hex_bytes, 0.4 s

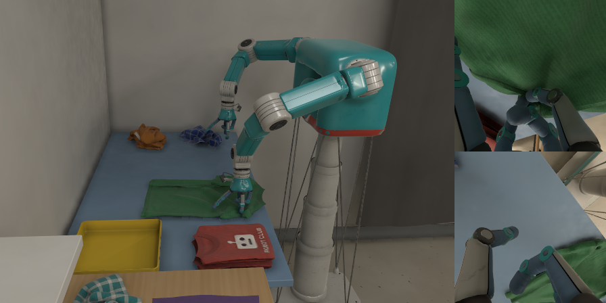R 22 638 1744, 0 100 -1, 11 -1 -99, 46, tips 0 -30 123, -17 0 79, 0 30 123, -98 0 106. L 81 768 1293, 2 97 -22, -10 22 97, 0, tips 0 2 119, 99 0 106, 0 -11 124, 17 0 79. Base. Camera 786, 2 38 92, 100 -4 0

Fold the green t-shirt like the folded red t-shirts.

800800800800800800A208008008008008008008008008008008008007FD81977B7E87F2802FF8800800800800800800800800800800800800800800800
